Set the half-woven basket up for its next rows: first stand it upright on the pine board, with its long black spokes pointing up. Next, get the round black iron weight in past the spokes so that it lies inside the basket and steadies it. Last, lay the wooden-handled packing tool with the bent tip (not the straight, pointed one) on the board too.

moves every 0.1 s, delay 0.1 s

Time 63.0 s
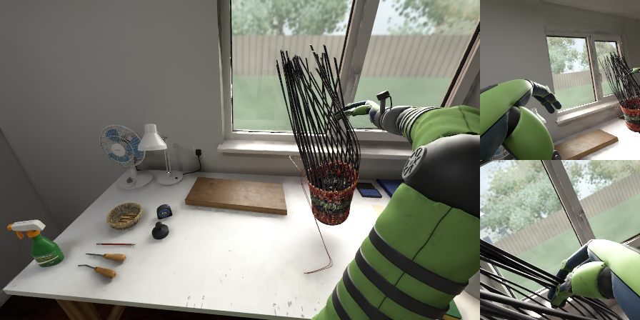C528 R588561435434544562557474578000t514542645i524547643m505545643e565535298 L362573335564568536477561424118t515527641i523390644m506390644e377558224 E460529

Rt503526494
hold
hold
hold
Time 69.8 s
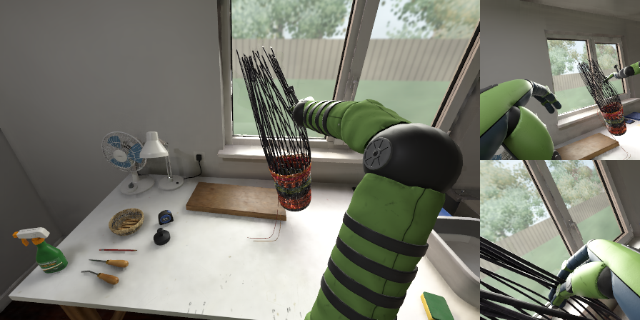C528 R551564468469544584586475544000t514542645i522547644m505545643e558538315 L363572334564568536477561424118t515527641i523390644m506390644e377557224 E460529

R465501527501510499500
R466501527500510499500e468510537
R466501527500510499500t501526494
R466500527500510500500
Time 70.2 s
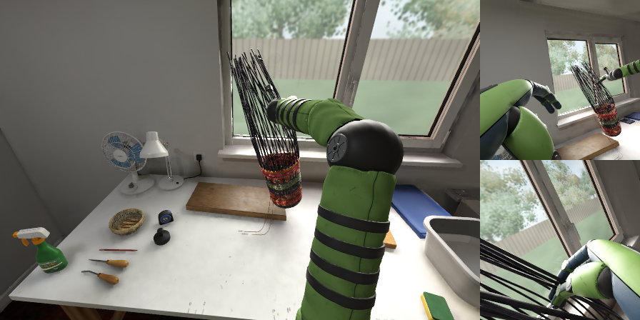C528 R540565478479544587590474534000t514542645i522547644m505545643e548541327 L363572334564568536477561424118t515527641i523390644m506390644e377557223 E460529

R466500527501510500500
R466501528501510500500
R466501528501510500500
R466501528501510500500
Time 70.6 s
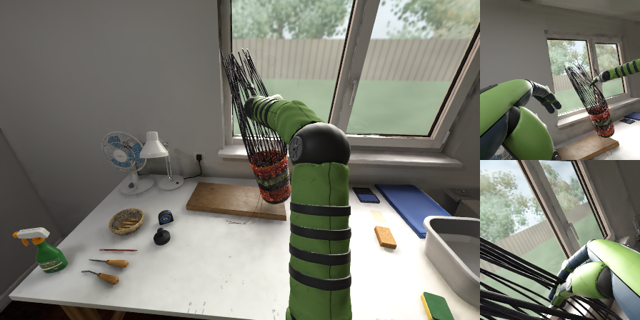C528 R528566488490544589594474523000t513542645i522547644m505545643e536548339 L363572334564568536477561424118t515527641i523390644m506390644e378557223 E460529

R467500527501510500500
R471502523500509500500
R477503518500507500500
R484505512500505500500t500526494
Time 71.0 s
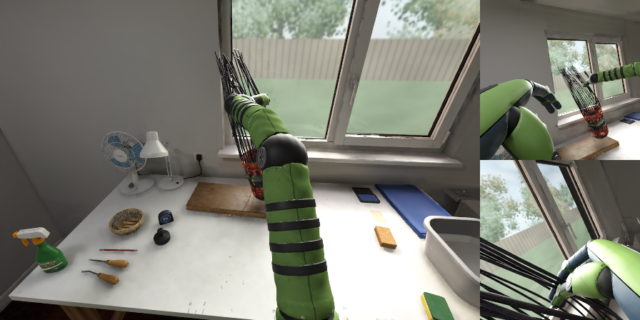C528 R519567497499544590596475513000t513542645i522547644m505545643e523559351 L363573334564568536477561424118t515527641i523390644m506390644e378557223 E460529

R489505507501503499500
R494507503501502499500
R496508501
R498509500
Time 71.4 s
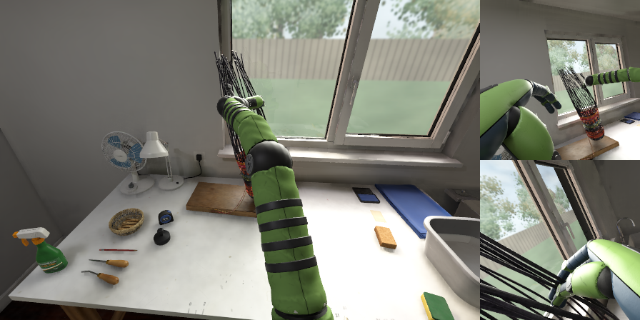C528 R516570499502544590596474510000t513543645i522547643m505545643e519563355 L363572334564568536477561424118t515527641i523390644m506390644e378557223 E460529

R499511499m501490495
R501512498
R502512497500501501500
R505509495500502501500m500491496
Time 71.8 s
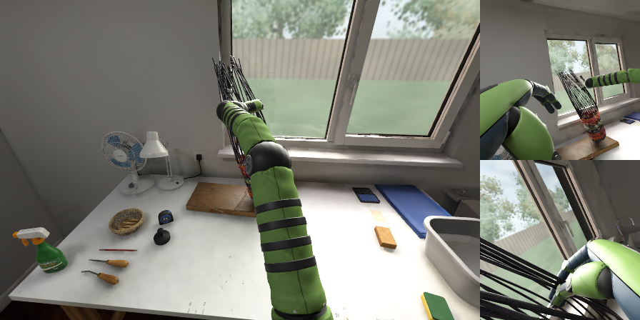C528 R516574500502543590596474510000t514542645i522547644m506545644e519563355 L363572334564568536477561424118t515527641i523390644m506390644e378557223 E460529

R509507492501503502500m499491495
R514504490502505503500
R518502487503506504500
R519501486503507505500
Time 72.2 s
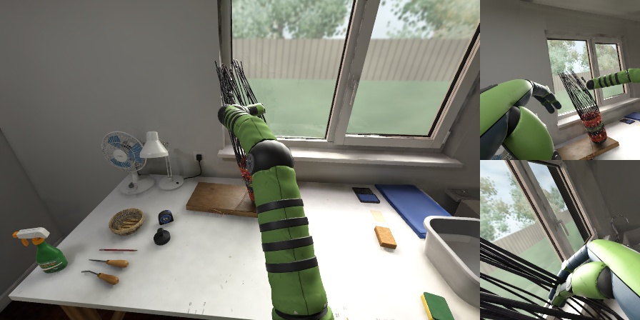C528 R520577497505542591597477505000t514543645i522547644m505545643e521561354 L363572334564568536477561424118t515527641i523390644m506390644e378557223 E460529

R519501486502507505500
R519501486502508505500t500525494
R520501486502508505500
R520502486503507505500
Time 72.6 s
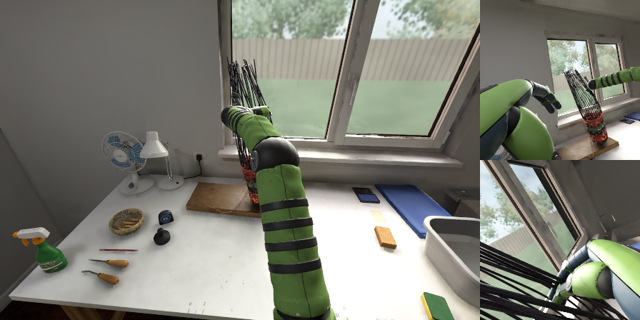C528 R526578493511540591598483496000t514543645i522547644m505545643e523559352 L363572334564568536477561424118t515527641i523390644m506390644e378557223 E460529

R520501486503507505500
R520501486503507505500
R519501487502508505500
R519502487502508505500
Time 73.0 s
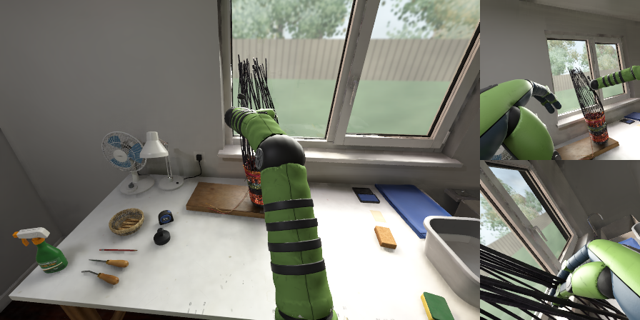C528 R533578489516537591599489487000t514543645i522547644m505545643e525557350 L363572334564568536477561424118t515527641i523390644m506390644e378557223 E460529

R520501487503508505500
R520501486503507505500
R520501486503507505500
R518501487502507504500
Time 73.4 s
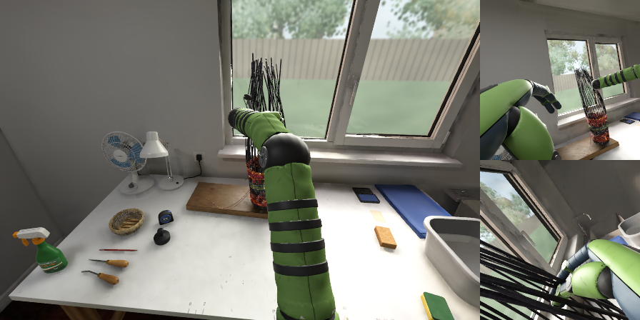C528 R540579485521535591598496479000t514543645i522547644m505545643e527555348 L363572334564568536477561424118t515527641i523390644m506390644e378557223 E460529

R517501488502507504500t499525494
R512500491502505503500
R508499494
hold
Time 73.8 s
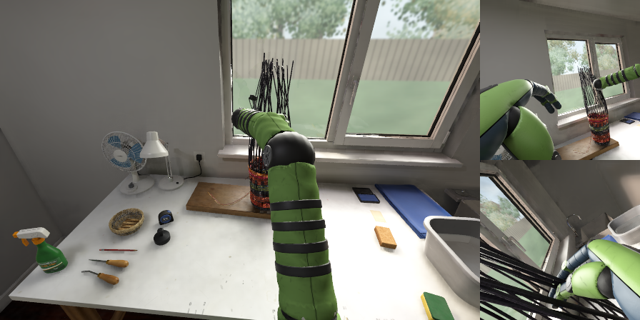C528 R545580483526534590596500472000t514543645i522547644m505545643e529554347 L363572334564568536477561424118t515527641i523390644m506390644e378557223 E460529

hold
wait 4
R496498501499498499500
R491497504499496497500
R484496508498493495500
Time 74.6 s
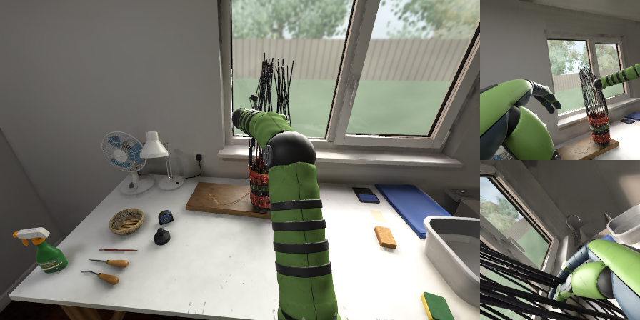C528 R544580483525535590596499473000t513543645i522547644m505545643e528554348 L363572334564568536477561424118t515527641i523390644m506390644e378557223 E460529

R480495511497491494500
R477494513496490493500
R475494514496489493500
R475494514496489492500
